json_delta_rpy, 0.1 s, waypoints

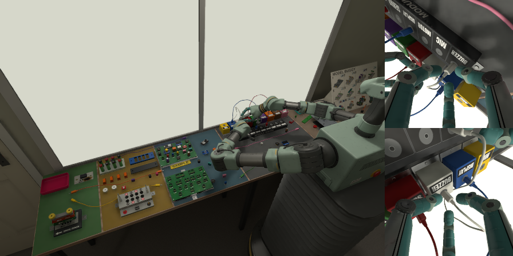R 683 85 87, 50 50 -71, 49 51 71, 27, tips 0 -21 147, 19 11 146, -18 11 146. L 588 155 64, 57 -39 -72, -60 40 -69, 27, tips 0 21 147, 19 -11 147, -19 -11 147. Base. Camera -338 821 1099, 70 -25 -67, -35 -94 -2

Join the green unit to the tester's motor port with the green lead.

{"right": {"position": {"x": -25.6, "y": -26.8, "z": 43.2}, "rotation": {"roll": 0.1, "pitch": 0.5, "yaw": 0.5}, "thumb": {"thumb_x": 0.0, "thumb_y": 0.5, "thumb_z": -0.4}, "index": {"index_x": -0.5, "index_y": 0.0, "index_z": -0.2}, "middle": {"middle_x": 0.0, "middle_y": 0.1, "middle_z": -0.1}}, "left": {"position": {"x": -27.5, "y": 18.7, "z": 40.6}, "grip": 0.18, "thumb": {"thumb_x": 0.0, "thumb_y": 0.1, "thumb_z": 0.0}, "index": {"index_x": 0.4, "index_y": -0.2, "index_z": 0.4}, "middle": {"middle_x": 0.5, "middle_y": 0.5, "middle_z": 0.1}}, "base": {"forward": 0.0, "left": -0.5, "turn_left": 0.0}}
